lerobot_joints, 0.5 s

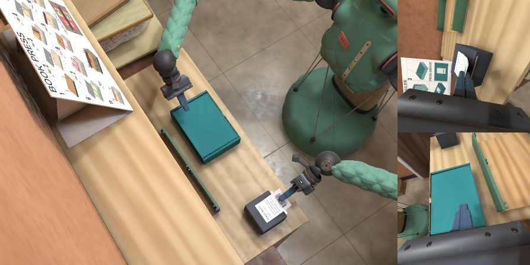R joints 86 46 -75 91 -63 72 -47, 855 -148 131, 0 67 -75, 100 0 0, 0. L joints 121 70 -123 131 -142 58 -10, 744 345 107, 84 1 -55, -55 0 -84, 0. Torso joints 460. Base. Camera 1188 518 1776, -18 -31 -93, -84 54 -2
{"right_j1.pos": 86.3, "right_j2.pos": 45.9, "right_j3.pos": -75.5, "right_j4.pos": 91.2, "right_j5.pos": -62.7, "right_j6.pos": 71.9, "right_j7.pos": -47.2, "right_grip.pos": 0, "left_j1.pos": 121.0, "left_j2.pos": 69.9, "left_j3.pos": -122.8, "left_j4.pos": 131.0, "left_j5.pos": -141.6, "left_j6.pos": 58.2, "left_j7.pos": -10.5, "left_grip.pos": 0, "t1.pos": 459.6, "forward.pos": 0.0, "left.pos": 0.0, "turn_left.pos": 0.0}

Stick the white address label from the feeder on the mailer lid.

{"right_j1.pos": 86.2, "right_j2.pos": 45.8, "right_j3.pos": -75.5, "right_j4.pos": 91.2, "right_j5.pos": -62.7, "right_j6.pos": 71.9, "right_j7.pos": -47.3, "right_grip.pos": 0, "left_j1.pos": 124.6, "left_j2.pos": 63.5, "left_j3.pos": -119.7, "left_j4.pos": 130.4, "left_j5.pos": -134.7, "left_j6.pos": 62.5, "left_j7.pos": -9.0, "left_grip.pos": 0, "t1.pos": 459.8, "forward.pos": 0.0, "left.pos": 0.0, "turn_left.pos": 0.0}
